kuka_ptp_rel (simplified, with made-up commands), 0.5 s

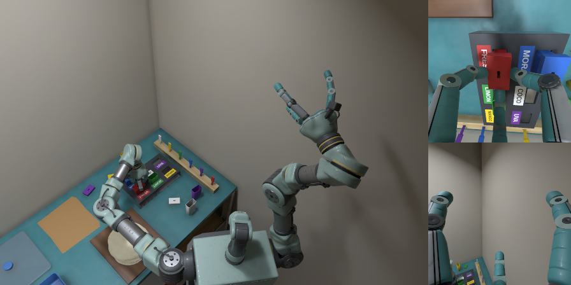R joints 164 -16 33 56 33 -147 165, 230 -145 981, 96 21 18, 27 -86 -44, 142, tips 0 -82 147, 71 41 147, -71 41 147. L joints 83 47 -75 76 -137 123 55, 560 350 114, -5 -4 -100, 35 94 -6, 34, tips 0 24 146, 24 -14 147, -20 -11 146. Torso joints 380. Base. Camera -376 213 1533, 63 -15 -76, -15 -99 7

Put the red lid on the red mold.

L: PTP_REL {A1 -0.13, A2 -0.01, A3 0.03, A4 0.17, A5 0.01, A6 -0.10, A7 0.23}
L: GRIP(18.7)
L: SET_thumb({thumb_x 0.0, thumb_y 1.4, thumb_z 0.9})
L: SET_index({index_x 1.2, index_y -1.6, index_z 0.0})
L: SET_middle({middle_x -2.5, middle_y -1.2, middle_z 1.4})
